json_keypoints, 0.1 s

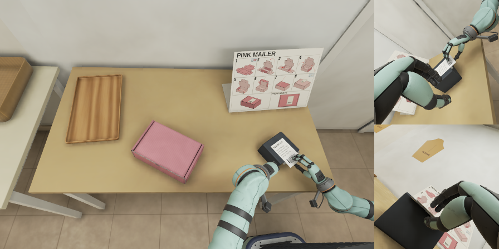R 487 77 79, 75 39 -53, 47 24 85, 20, tips 13 23 104, 18 55 105, 4 56 105. L 419 274 192, 8 -15 -98, -49 85 -17, 30, tips 13 -18 104, 17 -60 105, 4 -61 105. Base. Camera 252 592 897, 49 -9 -87, -12 -99 4
{"right": {"points": [396.9, 30.2, 142.6, 477.8, 71.7, 61.9, 496.7, 81.4, 95.5], "thumb": [12.6, 23.4, 104.4], "index": [17.5, 55.5, 105.2], "middle": [3.7, 56.0, 105.2]}, "left": {"points": [409.1, 292.4, 310.5, 406.9, 295.1, 188.0, 431.4, 252.7, 196.7], "thumb": [12.9, -18.1, 104.4], "index": [17.5, -60.1, 105.4], "middle": [3.5, -60.8, 105.2]}, "base": [0.0, 0.0, 0.000]}

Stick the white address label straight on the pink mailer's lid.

{"right": {"points": [399.3, 31.3, 143.1, 480.9, 73.0, 63.5, 498.4, 82.0, 94.6], "thumb": [12.6, 25.4, 104.4], "index": [17.5, 53.5, 105.1], "middle": [3.7, 53.0, 105.2]}, "left": {"points": [408.9, 292.6, 310.5, 406.7, 295.6, 187.9, 431.4, 252.8, 196.7], "thumb": [13.1, -17.8, 104.4], "index": [17.4, -60.3, 105.4], "middle": [3.5, -61.0, 105.3]}, "base": [-0.1, -0.1, 0.001]}
